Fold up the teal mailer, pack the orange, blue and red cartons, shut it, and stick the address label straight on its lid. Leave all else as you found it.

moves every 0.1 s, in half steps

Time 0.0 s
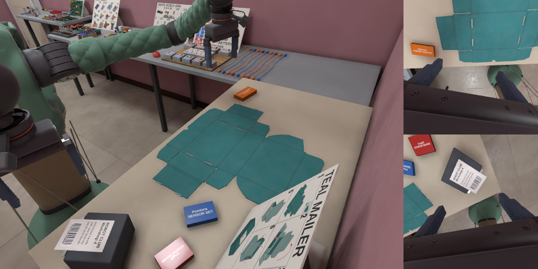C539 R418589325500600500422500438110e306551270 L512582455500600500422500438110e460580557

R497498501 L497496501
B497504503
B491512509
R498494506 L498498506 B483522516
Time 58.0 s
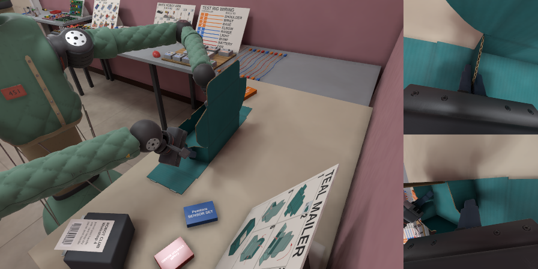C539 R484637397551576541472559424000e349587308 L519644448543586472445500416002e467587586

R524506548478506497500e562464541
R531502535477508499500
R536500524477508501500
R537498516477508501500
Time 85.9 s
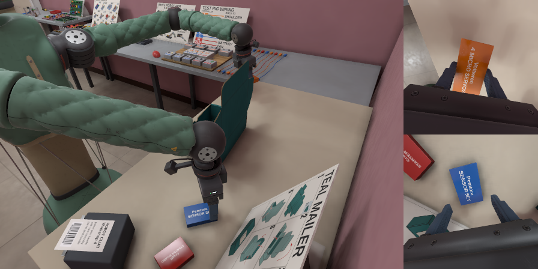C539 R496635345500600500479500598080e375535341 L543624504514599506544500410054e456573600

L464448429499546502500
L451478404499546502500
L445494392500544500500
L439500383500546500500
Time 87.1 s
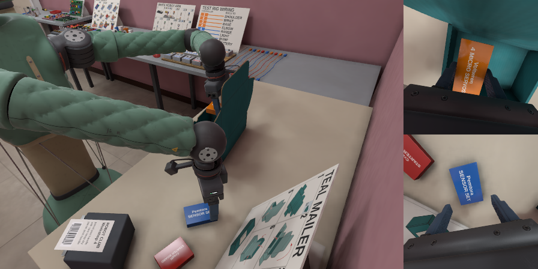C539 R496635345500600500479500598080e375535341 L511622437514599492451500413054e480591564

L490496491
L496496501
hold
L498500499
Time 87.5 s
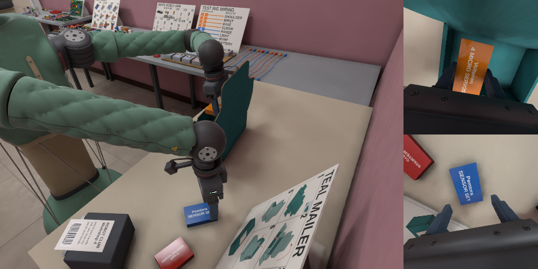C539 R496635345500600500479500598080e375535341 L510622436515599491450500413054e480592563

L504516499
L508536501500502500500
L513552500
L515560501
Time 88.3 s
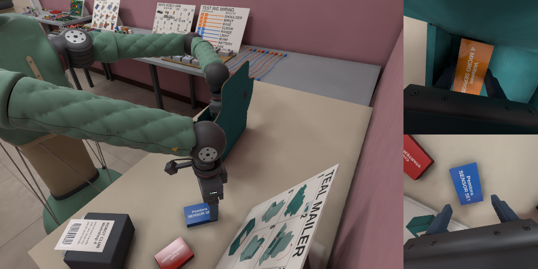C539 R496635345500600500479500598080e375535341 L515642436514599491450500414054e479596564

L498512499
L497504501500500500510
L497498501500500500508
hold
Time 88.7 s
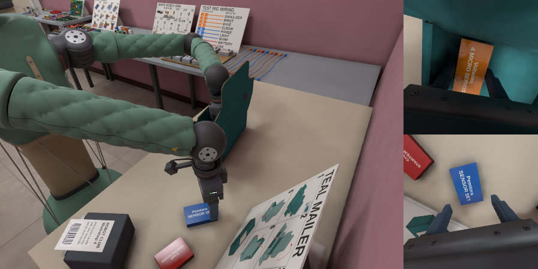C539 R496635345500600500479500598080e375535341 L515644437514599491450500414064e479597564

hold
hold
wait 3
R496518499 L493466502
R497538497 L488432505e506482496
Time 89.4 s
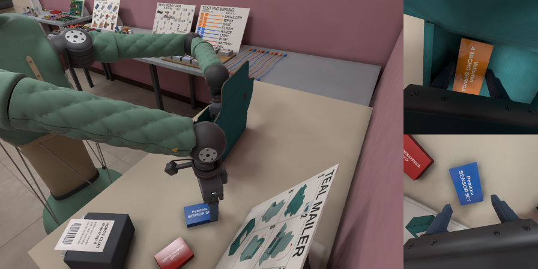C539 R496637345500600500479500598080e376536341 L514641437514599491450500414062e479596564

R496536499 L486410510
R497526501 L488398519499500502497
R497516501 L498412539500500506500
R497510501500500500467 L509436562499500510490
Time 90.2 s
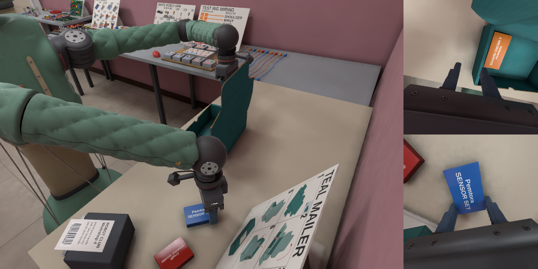C539 R496645345500600500479500598055e377541341 L519618462501599489450491414040e469583584

L530494590498500514500
R496498499500500500490 L521496570499502510500
L512496540498500506500
L503496511
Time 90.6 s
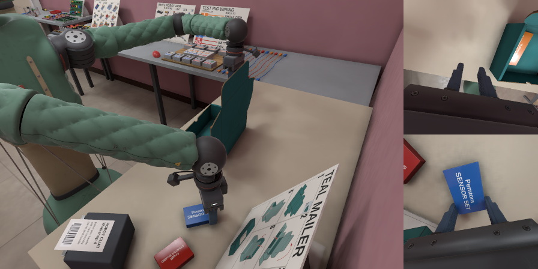C539 R496645344499600500479500598054e377541340 L525618478493599486451485414030e463578593

hold
hold
hold
hold
R497464501501482498500e508500509
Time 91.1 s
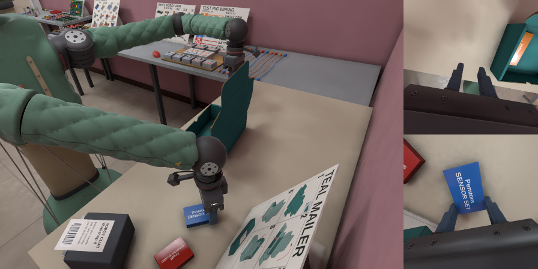C539 R496645344499600500479500598054e377541340 L525618478493599486451485414030e462578593

R497430501501462498500e500486506
R494402504500448500500e497482503
R487398513500438500500e492480499
R475412532500434500500e487476496
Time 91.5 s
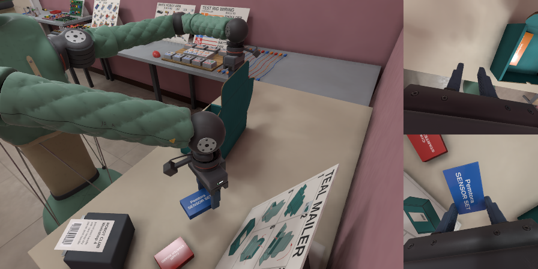C539 R495627346500600500444500583054e373532339 L525618478493599486451485414030e462577593

R459440554499434502500e483478493
R446466577499432502500e482480492
R436484593502432501500e482482490
R431494602502432501500e486488491
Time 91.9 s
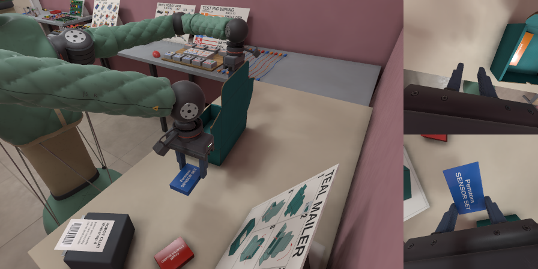C539 R484619362500600500410500543054e365523336 L525618478493599486451485414030e462577593

R438492600502434501500e495496496
R460498605502432501500e515510511
R486500607500432500500e538522525
R515504608499434502500e559538540
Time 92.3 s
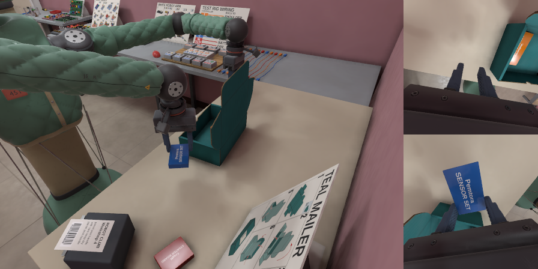C539 R475618384500600500400500492054e365521337 L525618478493599486451485414030e463577593

R536508608500434500500e573546555
R545510613502432501500e578552565
R548506612500432500500e576554569
R546506610501434498500e573556572
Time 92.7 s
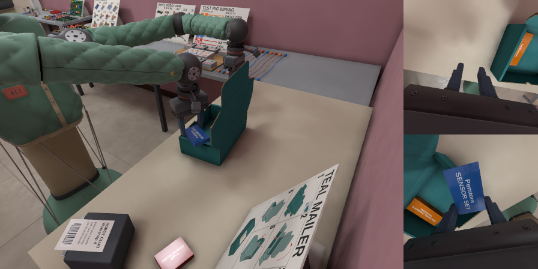C539 R485621409499600500417499444054e378529349 L525618478493599486451485414030e463577592

R545506607501434498500e571556578
R539504593500442500500e562552575
R529502573501456498500e547542562
R514502540501476498500
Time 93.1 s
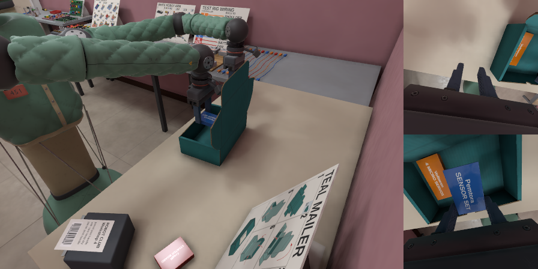C539 R494622429499600500448499415054e389537362 L525618478493599486451485414030e463577592

hold
hold
hold
R495516503
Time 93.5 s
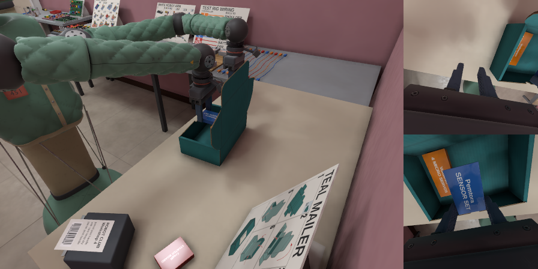C539 R494622431500600500450500413054e390537363 L525618478493599487451485414030e463578592

R490540505
R487556506
R488560505e518542510
R489554503500498500500e515536511
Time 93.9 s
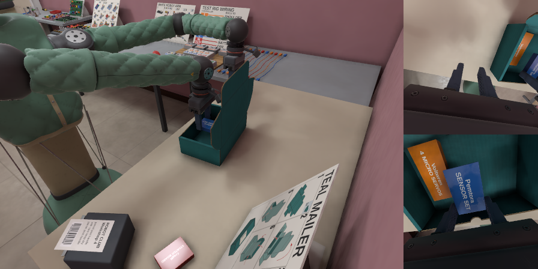C539 R493634432499600500450499413054e391543363 L525618478493599486451485414030e463578592

R491546503e515538511
R493536502
R497524501
R498510499
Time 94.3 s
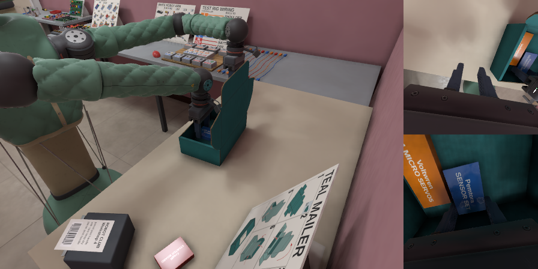C539 R492643432499600500451499413054e393547363 L525618478493599486451485414030e463578592

R498504499501500498510
R498500499501500498508
hold
hold
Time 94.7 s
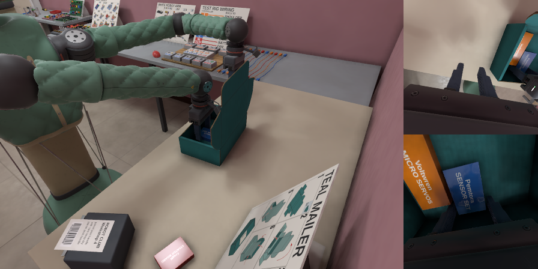C539 R492644432500600500451500413062e393548363 L525618478493599486451485414030e463578592

hold
hold
R496460501
R496422499e499472510
R494400492500504500500e493458508
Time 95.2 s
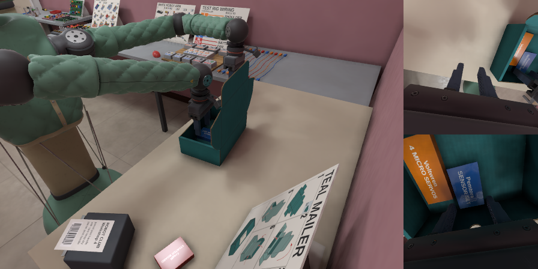C539 R492636432500600500451500413062e391543362 L525618478493599486451485414030e463578592

R488396484499508502500e487460500
R479416455497520501500e478466482
R468448422497534501500e470472463
R458472396497544503500e460476449
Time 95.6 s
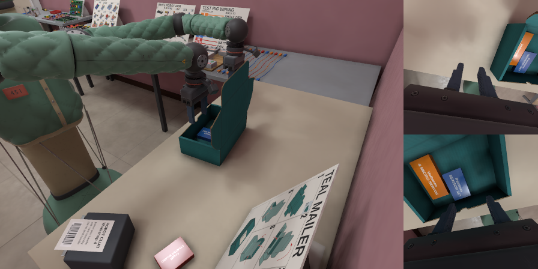C539 R488619422499600499438498422062e384531356 L525618478493599486451485414030e463578592

R451488385497550503500e457482444
R447496378497554503500e453486443
R447496378495554503500e454488447
R451498379495554503500e457490452
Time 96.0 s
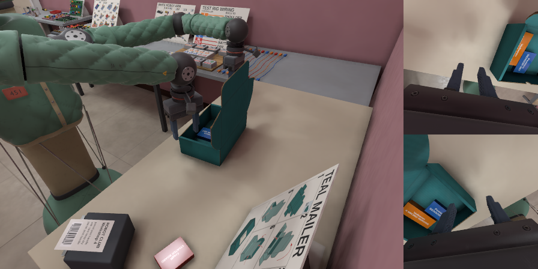C539 R478618396496600497413495451062e371525342 L525618478493599486451485414030e463578593

R457498374495556503503e459492457
R468496372495554503500e467500464
R480498374493552502507e480508472
R489500370493554502500e488512479
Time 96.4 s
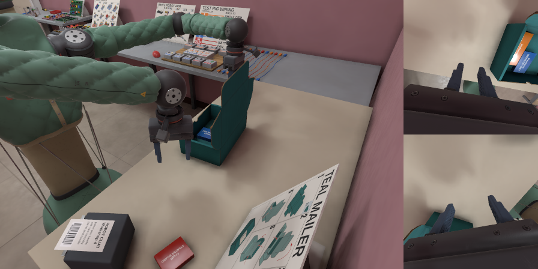C539 R471618368493600495401493492069e360521332 L525618478493599486451485414030e463577593

R495500368491554501505e494516485
R497498367491554501500e498522487
R496498368492554499505e504524489
R496500370490552499500
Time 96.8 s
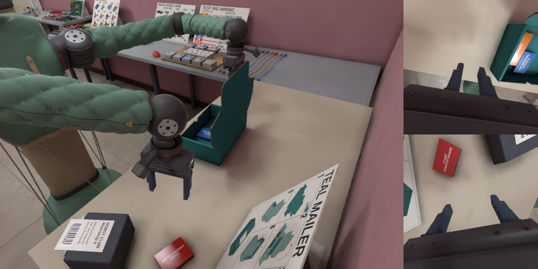C539 R471619339490599493406492533079e356523327 L525618478493599486451485414030e463577593

R496506375490554499504e507554477
R497528400490552499500e515566480
R496552423490550499500e525560493
R497566457490544499500e534554505
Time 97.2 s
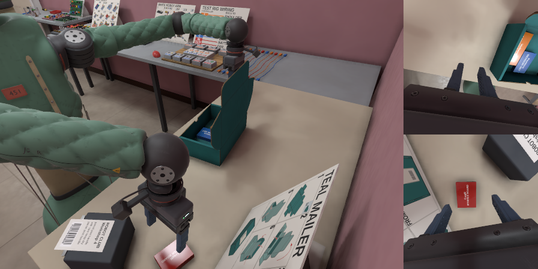C539 R471625315487599491427496568083e356532322 L525618478493599487451485414030e462577593

R498564487492534498500e535546509
R498540499494518498500
R497510501498506499500
hold
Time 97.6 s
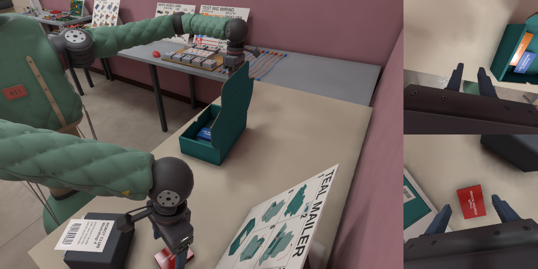C539 R471635313486598490439499580083e359536323 L525618478493599486451485414030e462577593

hold
R498520499e516544497
R500538500e516564490
R498538499e516556495
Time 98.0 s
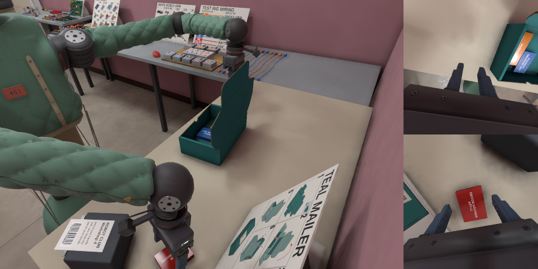C539 R471639313486598490439499579083e359541321 L525618478493599486451485414030e462577593

R498526499
R497514501
R497510503
hold
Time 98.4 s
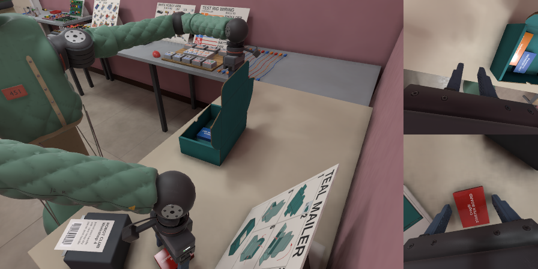C539 R471644313486598490439499579083e359544320 L525618478493599486451485414030e462577593

hold
R498496499500500500467
hold
hold
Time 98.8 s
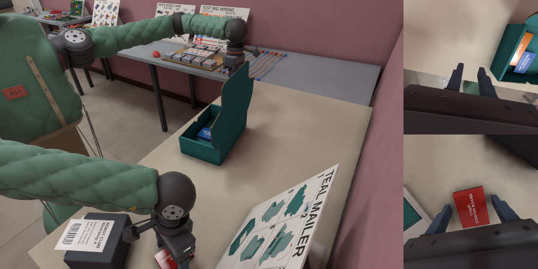C539 R472644313486598490439499579071e360545320 L525618478493599486451485414030e462577593

hold
hold
hold
hold
R496498499500500500490
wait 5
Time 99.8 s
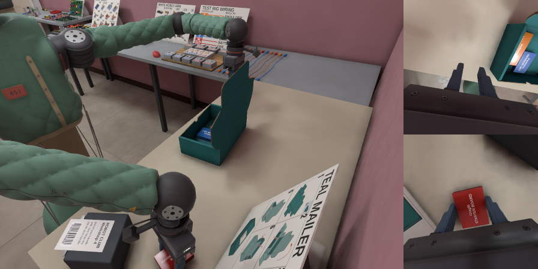C539 R471644313485598490439499579056e359545320 L525618478493599486451485414030e462577593

R497462501501486498500
R499424502503470497500e495478503
R499396508505456497500e489466503
R497396522507450498500e489470503
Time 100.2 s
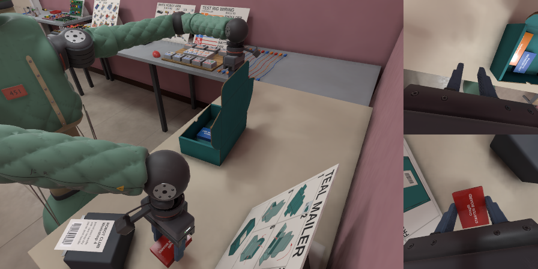C539 R472628315490599490421498561056e355538319 L525618478493599486451485414030e462577593

R497416554507446498500e494474506
R500450584505446497500e505484510
R503474608503444499500e514492515
R502488625503444499500e520500517
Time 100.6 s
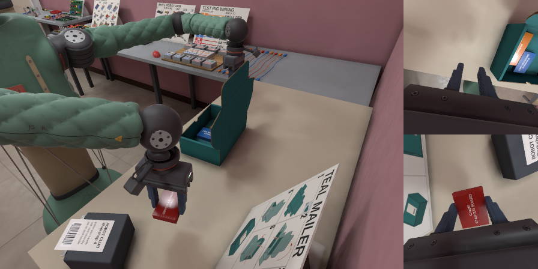C539 R472619335496599489403498523056e352530320 L525618478493599486451485414030e462577593

R497496632503444497500e527500521
R498494630503446497500e530500524
R499492634503444499500e537504529
R504494632501444498500e542508533
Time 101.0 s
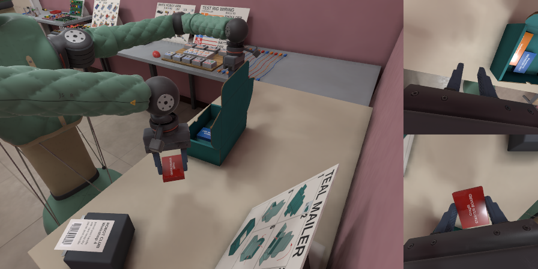C539 R472618364502599490402500480056e356527324 L525618478493599486451485414030e463577593

R517498623499446496500e551516538
R531502617499446497500e564524548
R553504608499446497500e576536558
R573508606497444497500e584542571
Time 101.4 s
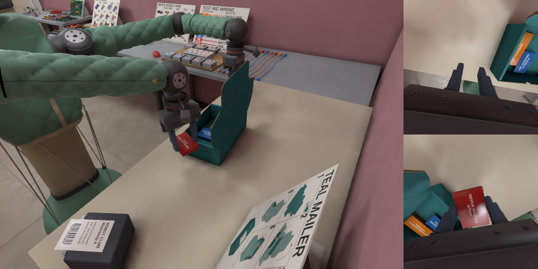C539 R482619390508599491419501441056e367530334 L525618478493599487451485414030e463577593

R579510601495446496500e586546578
R578506597496448494500e581546581
R569506585496452494500e573544578
R552504565495464496500
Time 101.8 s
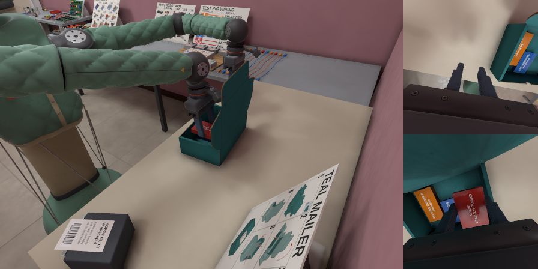C539 R498622410513599491446500416056e382536350 L525618478493599486451485414030e463578592

R528498536497480497500
hold
hold
R496498499
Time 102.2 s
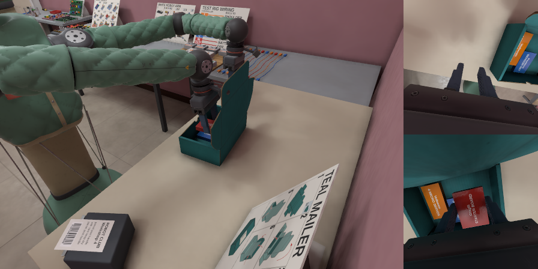C539 R500622412515598491451499413056e385538354 L525618478493599487451485414030e463577592

R498502499
R501518496
R504536489
R507552483e518548508
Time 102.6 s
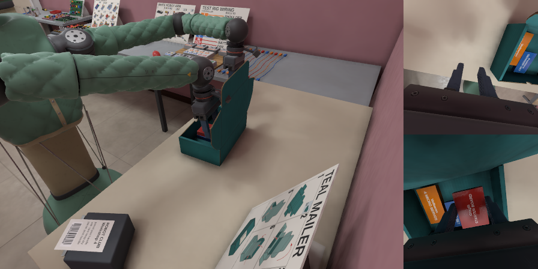C539 R501628411515599491451499413056e386541354 L525618478493599486451485414030e463577593

R508558482e520548511
R506556487e519546512
R502548492
R499538497
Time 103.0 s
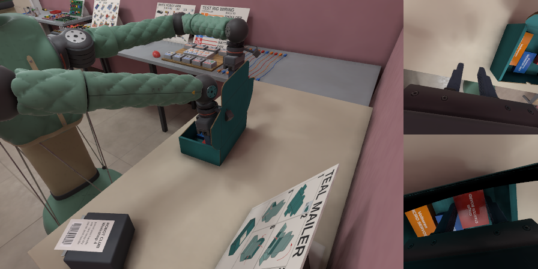C539 R503641408515599491451499413056e388548354 L525618478493599486451485414030e463577593

R498524499
R498510499
R498504499500500500510
R497498501500500500508
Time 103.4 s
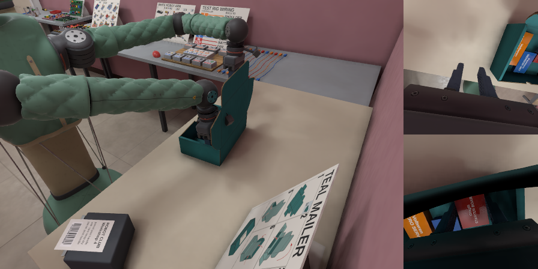C539 R503644408515598491451499413057e389551354 L525618478493599486451485414030e463577593

hold
hold
hold
hold
R491464501 L491498470502500494500
